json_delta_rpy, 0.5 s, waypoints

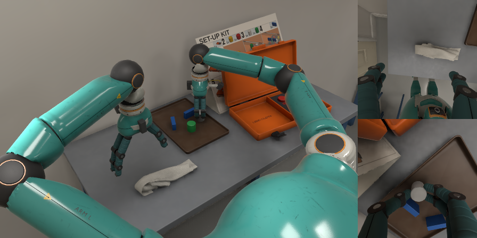R 610 -264 38, 0 1 -100, -75 67 0, 22, tips 0 -20 144, 12 20 145, -12 20 146. L 428 99 170, 0 0 -100, 0 -100 0, 126, tips 0 75 145, 12 -74 147, -12 -74 147. Base. Camera -138 377 744, 65 -47 -60, -62 -79 -5

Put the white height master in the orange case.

{"right": {"position": {"x": -15.4, "y": -12.2, "z": 45.2}, "rotation": {"roll": 0.0, "pitch": -0.3, "yaw": -1.0}, "grip": 0.06, "thumb": {"thumb_x": 0.0, "thumb_y": 22.2, "thumb_z": -9.8}, "index": {"index_x": 0.0, "index_y": -18.7, "index_z": -6.7}, "middle": {"middle_x": 0.0, "middle_y": -18.6, "middle_z": -6.4}}}
